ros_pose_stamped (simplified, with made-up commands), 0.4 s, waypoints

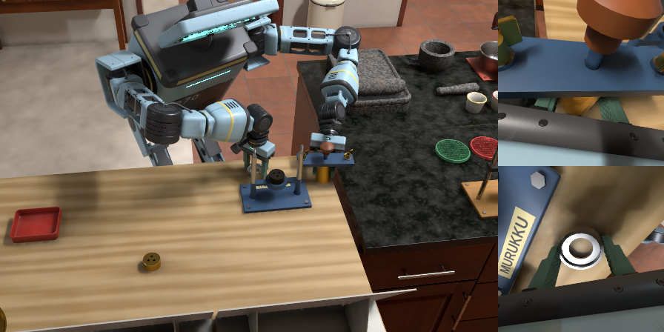R 439 7 15, 0 0 -100, -96 -29 0, 58. L 595 161 40, 60 -63 -49, -73 -68 -1, 47. Base. Camera 1491 -806 1240, -59 44 -67, 59 81 2
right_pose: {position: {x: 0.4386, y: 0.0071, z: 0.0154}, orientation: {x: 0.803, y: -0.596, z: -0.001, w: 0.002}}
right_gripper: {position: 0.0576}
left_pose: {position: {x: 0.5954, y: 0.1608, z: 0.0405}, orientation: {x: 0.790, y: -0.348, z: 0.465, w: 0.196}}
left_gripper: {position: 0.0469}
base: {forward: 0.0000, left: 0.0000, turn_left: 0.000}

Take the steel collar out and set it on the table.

right_pose: {position: {x: 0.4380, y: 0.0069, z: 0.0160}, orientation: {x: 0.807, y: -0.590, z: 0.001, w: 0.003}}
right_gripper: {position: 0.0765}
left_pose: {position: {x: 0.5941, y: 0.1609, z: 0.0436}, orientation: {x: 0.789, y: -0.348, z: 0.467, w: 0.197}}
left_gripper: {position: 0.0369}
base: {forward: -0.0003, left: 0.0000, turn_left: 0.000}
